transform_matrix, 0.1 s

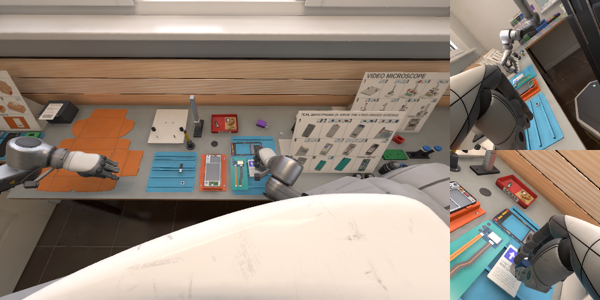R 360 -258 69, 1 3 -100, 99 -15 0, 3, tips 17 40 133, 27 59 135, 6 61 135, -10 36 72. L 451 300 162, -9 -30 -95, 30 90 -31, 0, tips 23 -48 87, 19 -52 134, 6 -47 80, -11 -44 71. Base. Head -18 60. Camera 116 -19 744, 47 -16 -87, -31 -95 0
right matrix: 0.146 0.989 0.005 0.360 0.989 -0.146 0.027 -0.258 0.028 0.001 -1.000 0.069; gripper: 0.003; thumb: 0.017 0.040 0.133; index: 0.027 0.059 0.135; middle: 0.006 0.061 0.135; ring: -0.010 0.036 0.072
left matrix: -0.951 0.296 -0.094 0.451 0.311 0.903 -0.296 0.300 -0.002 -0.311 -0.950 0.162; gripper: 0.000; thumb: 0.023 -0.048 0.087; index: 0.019 -0.052 0.134; middle: 0.006 -0.047 0.080; ring: -0.011 -0.044 0.071
base: 0.000 0.000 0.000
head: -0.315 1.046

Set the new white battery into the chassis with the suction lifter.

right matrix: 0.146 0.989 0.005 0.361 0.989 -0.146 0.027 -0.259 0.027 0.001 -1.000 0.067; gripper: 0.000; thumb: 0.020 0.055 0.127; index: 0.024 0.049 0.131; middle: 0.006 0.055 0.132
left matrix: -0.951 0.296 -0.095 0.451 0.311 0.903 -0.295 0.300 -0.002 -0.310 -0.951 0.162; index: 0.018 -0.052 0.135
head: -0.313 1.046
